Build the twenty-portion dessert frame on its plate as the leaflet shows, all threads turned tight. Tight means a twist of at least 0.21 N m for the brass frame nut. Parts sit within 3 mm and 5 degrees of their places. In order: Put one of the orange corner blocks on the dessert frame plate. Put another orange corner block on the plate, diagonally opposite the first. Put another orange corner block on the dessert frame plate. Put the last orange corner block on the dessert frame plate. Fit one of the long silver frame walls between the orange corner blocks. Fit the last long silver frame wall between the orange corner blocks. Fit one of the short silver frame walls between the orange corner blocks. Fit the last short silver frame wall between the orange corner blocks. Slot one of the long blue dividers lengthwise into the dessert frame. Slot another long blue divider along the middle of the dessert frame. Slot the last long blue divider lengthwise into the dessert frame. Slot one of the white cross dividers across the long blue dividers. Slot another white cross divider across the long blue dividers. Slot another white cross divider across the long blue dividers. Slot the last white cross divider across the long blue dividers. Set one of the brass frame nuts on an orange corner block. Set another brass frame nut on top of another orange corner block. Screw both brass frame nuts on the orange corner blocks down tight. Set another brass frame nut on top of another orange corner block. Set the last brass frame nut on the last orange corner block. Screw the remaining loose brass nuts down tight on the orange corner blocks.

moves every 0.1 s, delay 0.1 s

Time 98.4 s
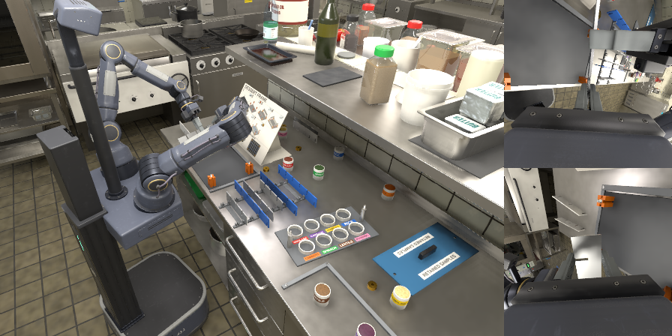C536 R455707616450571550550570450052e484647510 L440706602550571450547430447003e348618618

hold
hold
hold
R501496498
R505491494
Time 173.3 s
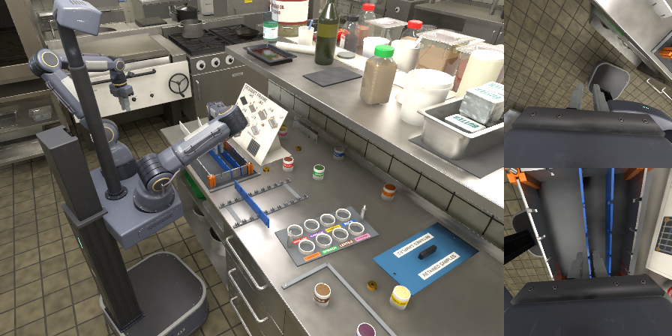C536 R459732600500600500587500550018e481651528 L340696642500600500588500453018e297615580

R523497454500500500503e509490455
R522499454
R523500455
R523500454
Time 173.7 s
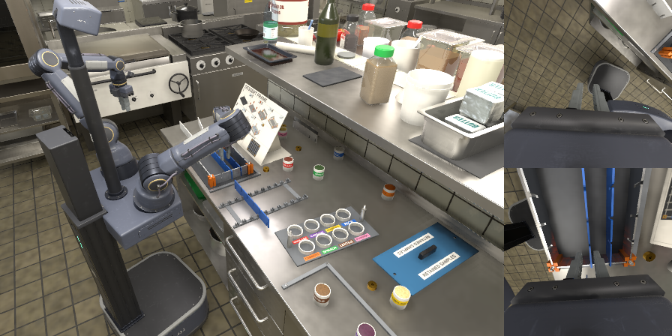C536 R469732580501600500586500550021e483646508 L340696642500600500588500453018e297615580

R523500454e496491455
R523500454e494493455
R523500454
R523499454
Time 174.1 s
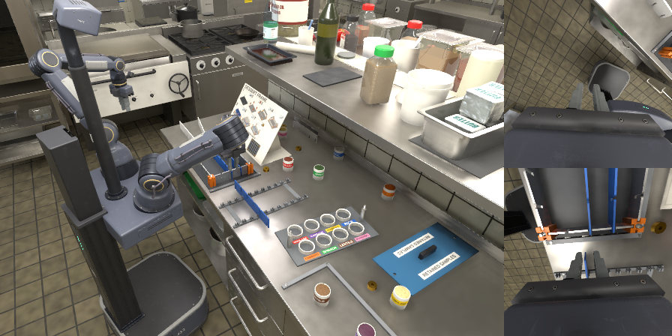C536 R479732560500600500587500550021e480642488 L341696642500600500588500453018e297615580

R522500455
R523500454e484493463
R522500456e484495467
R521500457e483495471
